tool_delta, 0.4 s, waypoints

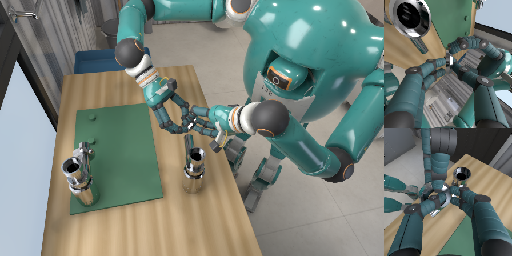R 17 538 445, 62 66 -43, -56 -1 -83, 5, tips 0 -12 144, 12 11 146, -12 11 145. L 51 517 446, -56 67 49, -71 -69 13, 12, tips 0 17 146, 12 -12 147, -12 -12 147. Base. Camera 1508, 6 77 63, 100 -7 0

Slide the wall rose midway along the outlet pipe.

R500500500500500500495t500513494i500489495m500491496 L500500500500500500488t500483494i500508497m500510496 B500500500
